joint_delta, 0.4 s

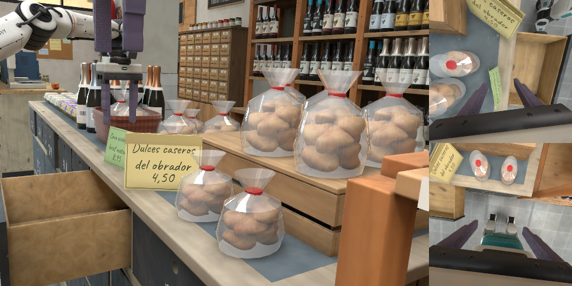R joints 151 3 -101 77 -29 98 -107, 302 44 1230, 0 0 -100, 0 -100 0, 128. L joints -54 134 16 31 -39 91 -108, 488 626 1035, 0 0 -100, -97 -24 0, 76. Torso joints 335. Camera 137 -501 1205, 51 84 -19, 86 -51 5

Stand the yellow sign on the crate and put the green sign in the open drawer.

R499500500499500501500500 L451512515426516522470500
